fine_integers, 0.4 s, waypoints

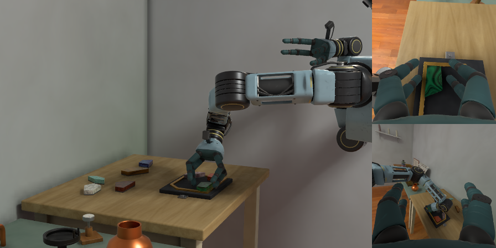R 334 32 427, 22 97 -7, 95 -20 23, 112, tips 19 -66 131, 19 66 131, -19 66 131, -19 -66 131. L 448 340 45, -28 59 -76, 90 43 0, 55, tips 19 35 132, 19 -36 131, -19 -34 130, -19 34 130. Base. Camera -593 1441 464, 70 -69 -16, -70 -71 1
33416,3211,42733,-13315,-13375,-14893,11170,1856,-6584,13116,1857,6568,13122,-1857,6568,13122,-1857,-6568,13122,44812,34041,4462,-13307,-21138,-4956,5503,1857,3550,13152,1857,-3573,13135,-1857,-3402,13040,-1857,3370,13047,0,0,0

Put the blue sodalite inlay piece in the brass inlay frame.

33427,3219,42733,-13304,-13376,-14901,11170,1856,-6583,13116,1857,6567,13123,-1857,6567,13122,-1857,-6567,13123,44859,34054,6266,-13307,-21138,-4957,5537,1857,3575,13153,1857,-3619,13137,-1857,-3535,13064,-1857,3585,13111,0,0,0
